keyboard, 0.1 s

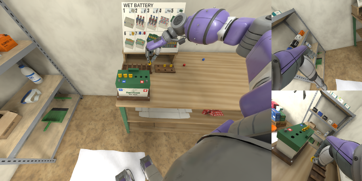R 88 352 491, -10 99 0, -99 -10 -3, 0, tips 15 37 124, 17 53 125, 6 46 63, -11 43 56. L -480 274 -13, 0 100 0, 46 0 -89, 96, tips 15 12 123, 21 -106 124, 4 -106 125, -13 -107 122. Base. Head -27 53. Camera 1370, 0 80 60, 100 0 0

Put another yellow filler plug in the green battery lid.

R> a9 r9 s13 q9 l1
